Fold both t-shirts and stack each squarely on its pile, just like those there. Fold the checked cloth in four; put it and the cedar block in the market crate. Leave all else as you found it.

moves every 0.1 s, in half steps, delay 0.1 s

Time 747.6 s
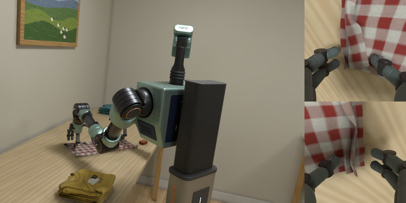C511 R463651705479594527442466574050t500466646i512533647m488533646e529616633 L401651650478593528558536427050t500534646i512467647m488467647e460616572

R495498507 L494498508
R492496509 L492498509
R492498509 L492498509
R493498511 L492498509
R493498511 L493498511
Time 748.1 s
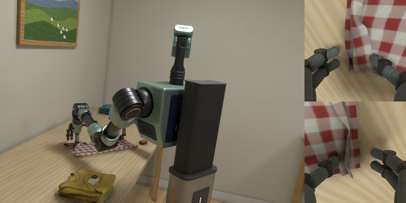C511 R461651707479594527442466574050t500466646i512533647m488533646e527613636 L399651653478593528558536427050t500534646i512467647m488467647e457614573

R493496511 L493498511
R495498507 L494496508
R495496504 L494496505
R497498503
hold
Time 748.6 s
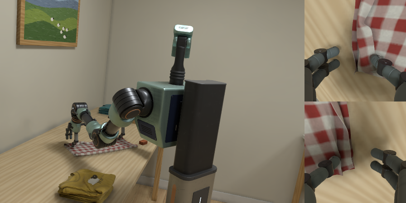C511 R459651710479594527442466574050t500466646i512533647m488533646e526611638 L397651655478593528558536427051t500534646i512467647m488467647e455611575

R502498499
hold
hold
R502494496498500501500 L500498500
R502488493 L498498501
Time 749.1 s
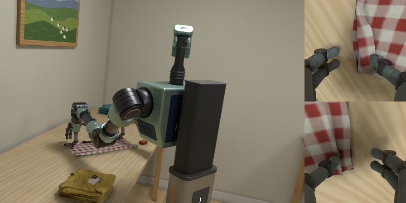C511 R459651710479594527442466574050t500466646i512533647m488533646e526611638 L397651655478593528558536427051t500534646i512467647m488467647e456612575

R502482493498498504500 L497498503
R502480490497498505500 L495496504
R503478487495496507500 L495496504
R501480486495496507500 L495496504
R499486483494496508500 L495498504
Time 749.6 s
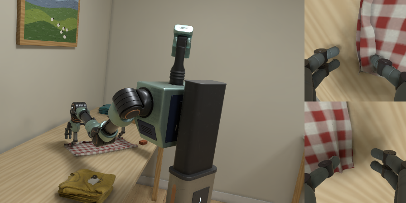C511 R459646707474594523442466574050t500466646i512533647m488533646e528612638 L395651657478593528558536427051t500534646i512467647m488467647e454610576

R495494478494498508500 L495498504
R493496475494496508500 L497498503
R489498470492496509500 L497496503
R484498471492496509500
R482498471494496508500 L500498500
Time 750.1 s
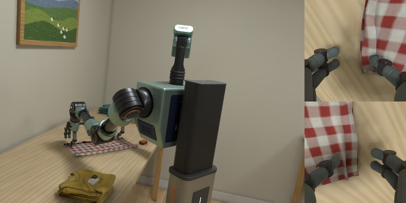C511 R456646701466593516442466574050t500466646i512533647m488533646e529614636 L394651658478593528558536427051t500534646i512467647m488467647e453608577

R479498471494496508500 L498498501
R476498468492496509500
R476498468492496509500 L498496501
R475498469493496511500
R476498471495496509500 L500496503
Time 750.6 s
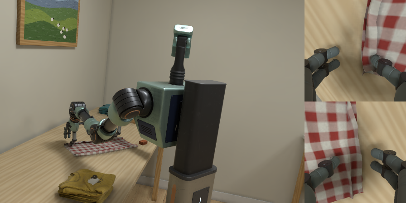C511 R449646693459591509442466574050t500466646i512533647m488533646e527615633 L393651658478593528558536427051t500534646i512467647m488467647e452607577

R476498471494496508500 L498498501
R477498472492496509500 L498498501
R479500474493496511500 L498498501
R480502472493494511500 L498496504
R480502472492494509500 L497496503
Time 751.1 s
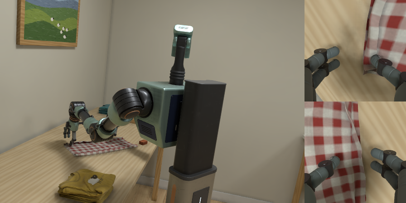C511 R443646686451587502442466574050t500466646i512533647m488533646e526615630 L393651660478593528558536427051t500534646i512467647m488467647e451606578

R480506475492496509500 L497498503
R480508475494496508500 L497498503
R481508477494496508500 L497498503
R482506478494498508500 L497496503
R488506482495498507500 L498496501
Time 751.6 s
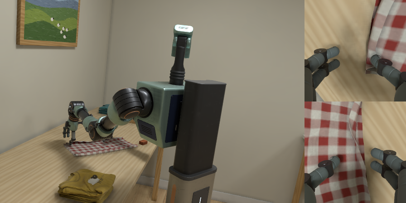C511 R437648680445583495442466574050t500466646i512533647m488533646e526616629 L391651661478593528558536427051t500534646i512467647m488467647e450604579

R489506486497498505500 L500498503
R491504489498498504500
R494500492498498504500 L500496500
hold
R502498499
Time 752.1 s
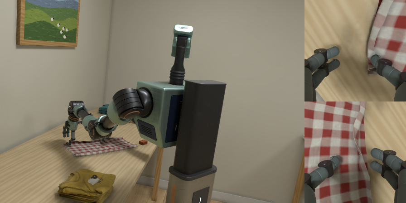C511 R435649678442581492442466574050t500466646i512533647m488533646e526616628 L391651661478593528558536427051t500534646i512467647m488467647e449603579

L502498499
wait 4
R500498500 L502498499
R498500501 L500498500
R497500505 L498498501
R495502507 L498498501501500502500
R494502508 L497496503
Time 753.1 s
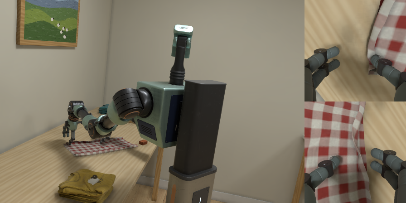C511 R434650679442581492442466574050t500466646i512533647m488533646e525615629 L390651662478593528558536427051t500534646i512467647m488467647e449602580

R492502509 L498496504503500503500
R489500509 L497496505
R488502507 L497498505503500503500
R487500506 L495496504
R483498504 L494496502
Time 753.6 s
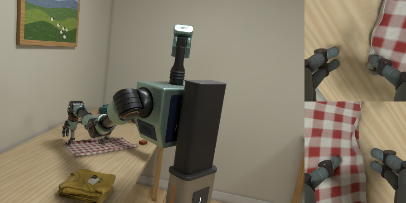C511 R432651681442581492442466574050t500466646i512533647m488533646e524612632 L389651663476592530557538427051t500534646i512467647m488467647e449602580

R480498501 L494496502501500502500
R480498501501500502500 L496496501
R480498498500500503500 L498496501
R480496498498500504500 L498496501
R480496498498498504500 L498496501
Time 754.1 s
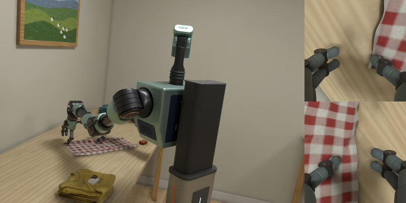C511 R426651682441581492442465574050t500466646i512533647m488533646e520607635 L387651665475592530557539427051t500534646i512467647m488467647e447600581

R479498499499498506500 L496496501
R479498496499498506500 L494496499
R479498496498498504500 L495496497
R481496495497498505500 L493490495
R479496494497498505500 L492486494
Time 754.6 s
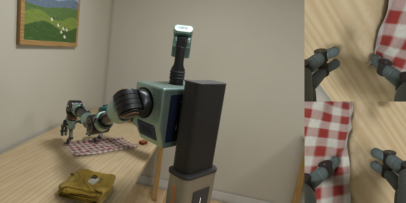C511 R420651682439578490442464573050t500466646i512533647m488533646e517602638 L386650665475592530557539427051t500534646i512467647m488467647e446598581

R480498491497498505500 L490482490
R480496491498498507500 L490480488
R484498490 L490480485
R485496491499498506500 L490480485
R488496492501498504500 L490482485
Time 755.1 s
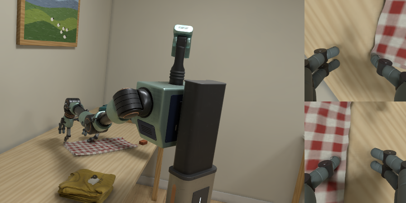C511 R414651681435575487443463573050t500466646i512533647m488533646e515597639 L383647663475592530557539428051t500534646i512467647m488467647e445598580

R491496495501500504500 L489484486
R493498495504500505500 L490486485
R495496497504500505500 L492486484
R496494495505500503500 L492488484
R498494494505500503500 L492488484
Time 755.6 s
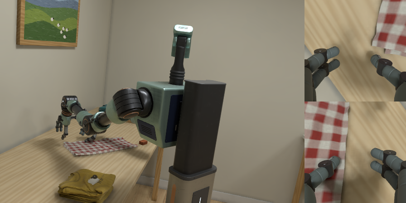C511 R411651680433573488444460572050t500466646i512533647m488533646e514595640 L380643660475592530557539428051t500534646i512467647m488467647e443599579

R498496494505500503500 L492490484
R499496496 L493490485
R500494497504500502500 L496492488
R503494497 L497492490
R505496496503500503500 L498494491
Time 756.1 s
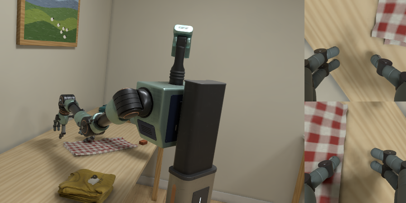C511 R409650679431572491444456571050t500466646i512533647m488533646e514597638 L377641656475592530557539428051t500534646i512467647m488467647e441600577

R503496497
L500496497
hold
hold
hold
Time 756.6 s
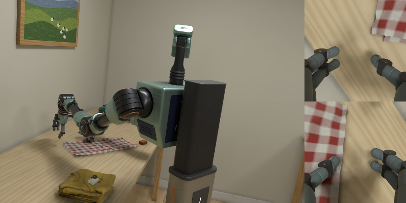C511 R409650679430571491445455570050t500466646i512533647m488533646e514598637 L377641655475592530557539428051t500534646i512467647m488467647e441600576

R509492498500500497500 L506496498499500498500
R516488500501502494500 L510496500497500497500i500501500m500501500
R523482502501502494500 L516496500496500495500
R529478504501502492500t500501500i500499500 L521496501495500497500t500499500
R538472508500502487500t500505499i500497500m500497500 L527494501493500495500i500501500m500501500
R540470508500502484500t500501500i500499500m500500501 L532494505492498494500
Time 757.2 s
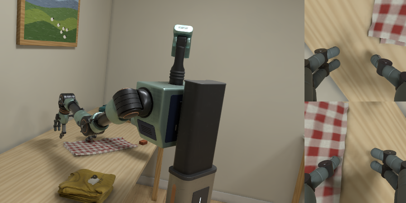C511 R413647680434574492444457571050t500466646i512533647m488533646e516602635 L379640655478593528558536426050t500534646i512467647m488467647e441599577

R544476510502502483500i500499500m500499500 L537494504491498492500t500499500i500501500m500501500
R544482510500502482500t500499500m500499500 L538494503492498494500
R547484511501502479500 L541494503491498492500t500499500i500501500m500501500
R547484511501502479500t500501500i500499500 L542496504491498492500
R549484512501502476500 L545494505491500492500t500499500i500501500m500501500
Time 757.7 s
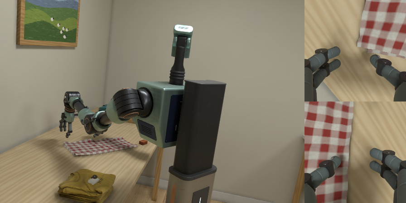C511 R424642683446584494439466572047t500468645i512531647m488531647e517603635 L388640656483596521561526425048t500533646i512468647m488468647e444597581

R549486512500502474500 L547496503490500490500
R549486512501504473500m500499500 L547496503490498490500t500499500i500501500m500501500
R550490511501504473500 L549496504491498492500
R549490512501504473500i500499500m500499500 L551496505491498492500t500499500i500501500m500501500
R551490512501504473500t500501500 L553494506490498490500t500499500
